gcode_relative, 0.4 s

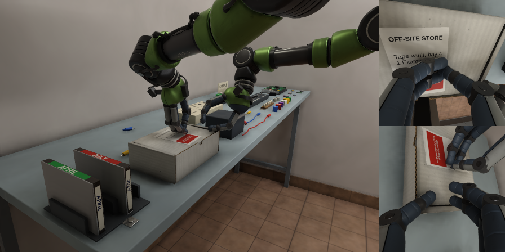R 508 -101 96, 49 64 -59, 77 0 64, 18, tips 0 -17 145, 12 18 146, -12 18 147. L 556 -27 89, -8 -21 -98, 2 -98 21, 0, tips 0 3 144, 12 -1 144, -12 -3 145. Camera 171 544 315, 51 -81 -30, -84 -54 1

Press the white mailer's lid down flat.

T1 G91 G1 X-0.5 Y-0.1 Z-0.2 A0.1 B-0.1 C-0.1 S31.0
T1 M100 (thumb) 0.0 -2.6 0.7
T2 G91 G1 X-23.8 Y6.4 Z-1.0
T2 M100 (thumb) 0.0 -2.5 -1.6
T2 M100 (index) 0.0 3.5 -1.9
T2 M100 (middle) 0.0 2.4 -1.1
